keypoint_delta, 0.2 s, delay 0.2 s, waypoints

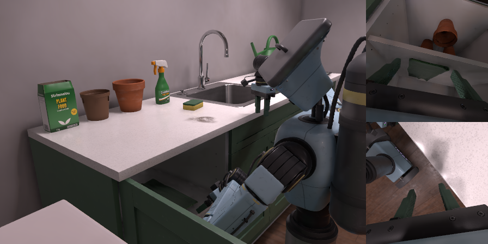R 332 355 1258, -1 100 -1, -36 1 93, 50. L 81 680 1065, -50 74 46, -67 1 -75, 110. Camera 1277, -1 30 96, 100 3 0

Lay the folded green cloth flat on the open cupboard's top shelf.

done
